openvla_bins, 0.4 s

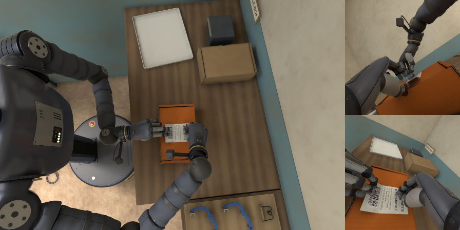R 60 63 820, -21 -1 98, 26 -96 5, 0, tips 16 48 121, 24 51 125, 5 43 119, -10 42 58, -22 40 53. L -31 73 808, 84 2 54, -52 26 81, 16, tips 16 -31 124, 24 -62 125, 6 -62 125, -10 -40 65, -22 -39 60. Base. Camera 902, 0 -23 -97

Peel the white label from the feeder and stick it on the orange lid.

128 128 128 128 128 128 1 128 128 128 127 127 128 128 128 128 128 129 127 127 129 126 113 128 122 129 129 128 64 128 128 128 128 128 128 128 128 128 128 128 128 128 128 128 128 128 128
